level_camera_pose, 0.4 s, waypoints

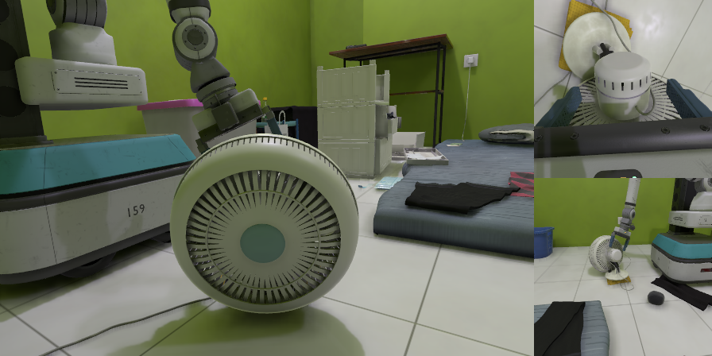R -29 88 559, 38 92 -5, 92 -38 -4, 110. Camera 309, -1 19 98, 100 5 0
R493522390538592495592462496110

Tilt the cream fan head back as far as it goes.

R494524389538593495592462495110
